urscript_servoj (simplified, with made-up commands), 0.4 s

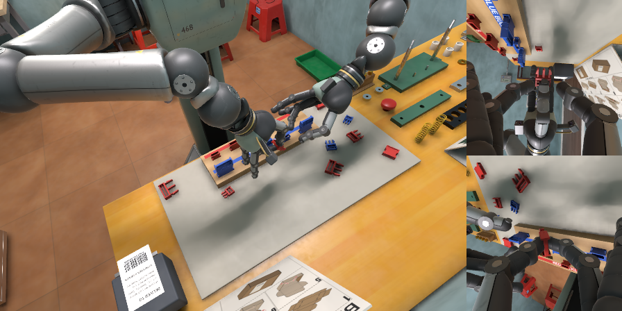R joints 103 37 -100 107 -53 18 -101, 523 -16 146, 1 53 -85, -4 -85 -53, 0, tips 0 -6 143, 23 91 139, 0 8 145, -23 90 139. L joints 111 50 -125 110 -15 30 -15, 523 48 156, 0 -82 -58, 100 -1 0, 27, tips 0 25 145, 23 -89 140, 0 -20 147, -23 -79 144. Torso joints 655. Base. Camera 841 -244 646, -56 20 -80, 48 87 -12
right: servoj([1.8007, 0.6535, -1.7535, 1.8640, -0.9263, 0.3211, -1.7637])
right: rq_move(255)
right: set_thumb([0.000, -0.006, 0.143])
right: set_index([0.023, 0.091, 0.139])
right: set_middle([0.000, 0.008, 0.145])
right: set_ring([-0.023, 0.090, 0.139])
left: servoj([1.9365, 0.8650, -2.1857, 1.9197, -0.2613, 0.5251, -0.2631])
left: rq_move(200)
left: set_thumb([0.000, 0.025, 0.145])
left: set_index([0.023, -0.089, 0.140])
left: set_middle([0.000, -0.020, 0.147])
left: set_ring([-0.023, -0.079, 0.144])
set_torso([0.655])
set_base([0.000, 0.000, 0.0000])

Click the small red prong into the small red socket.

right: servoj([1.8771, 0.6763, -1.7442, 1.9660, -1.1587, 0.3706, -1.1282])
right: set_thumb([0.000, 0.020, 0.126])
right: set_index([0.023, 0.088, 0.141])
right: set_middle([0.000, -0.034, 0.113])
right: set_ring([-0.023, 0.087, 0.141])
left: servoj([2.0718, 1.0435, -2.1491, 2.1165, -0.6338, 0.4648, -0.1140])
left: rq_move(173)
left: set_thumb([0.000, 0.032, 0.145])
left: set_index([0.023, -0.100, 0.131])
left: set_middle([0.000, -0.029, 0.147])
left: set_ring([-0.023, -0.101, 0.130])
set_base([0.000, 0.000, 0.0002])
